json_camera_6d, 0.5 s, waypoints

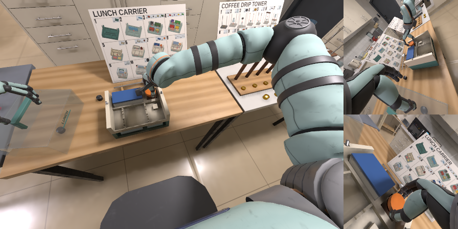R -90 -99 532, -7 51 86, -46 -78 43, 37, tips 12 14 104, 18 64 105, 3 64 105. L -386 -12 326, -6 51 86, -52 72 -46, 61, tips 13 -3 104, 18 -76 105, 3 -76 106. Base. Camera 511, 6 -51 -86
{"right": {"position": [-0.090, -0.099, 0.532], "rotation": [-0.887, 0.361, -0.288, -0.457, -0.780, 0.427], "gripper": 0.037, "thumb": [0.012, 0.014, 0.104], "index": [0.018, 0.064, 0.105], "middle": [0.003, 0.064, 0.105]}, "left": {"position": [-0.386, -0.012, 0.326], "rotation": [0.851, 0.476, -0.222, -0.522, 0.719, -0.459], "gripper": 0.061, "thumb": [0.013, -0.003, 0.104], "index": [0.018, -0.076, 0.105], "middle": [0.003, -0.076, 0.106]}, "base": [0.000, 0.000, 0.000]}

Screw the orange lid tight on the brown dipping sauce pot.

{"right": {"position": [-0.091, -0.098, 0.536], "rotation": [-0.991, -0.131, 0.004, 0.115, -0.853, 0.509], "gripper": 0.022, "thumb": [0.014, 0.038, 0.098], "index": [0.017, 0.048, 0.101], "middle": [0.003, 0.055, 0.103]}, "left": {"position": [-0.386, -0.012, 0.327], "rotation": [0.851, 0.476, -0.222, -0.522, 0.719, -0.459], "gripper": 0.060, "thumb": [0.013, -0.003, 0.104], "index": [0.018, -0.076, 0.105], "middle": [0.003, -0.076, 0.106]}, "base": [0.000, 0.000, 0.000]}
